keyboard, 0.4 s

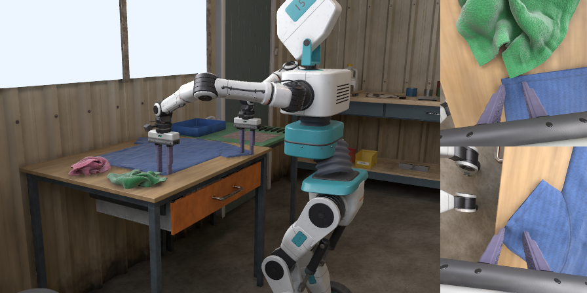R 133 489 2093, 0 100 0, -85 0 53, 41. L -232 489 1737, -1 100 0, -86 -1 52, 40. Base. Camera 1303, 0 22 98, 100 0 0

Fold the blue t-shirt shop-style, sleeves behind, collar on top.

R> x6 L> x5
